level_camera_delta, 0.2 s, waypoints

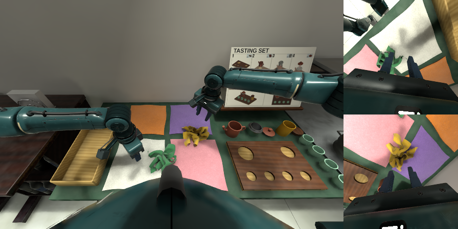R 143 423 406, -2 99 12, -73 -9 68, 38. L -145 465 236, 0 100 0, -66 0 75, 38. Base. Head 0 46. Camera 611, 0 72 70, 100 0 0

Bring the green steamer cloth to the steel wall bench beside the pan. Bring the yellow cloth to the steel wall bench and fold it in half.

R490513507501518503500 L508510499500494499500 B500500500 E501500
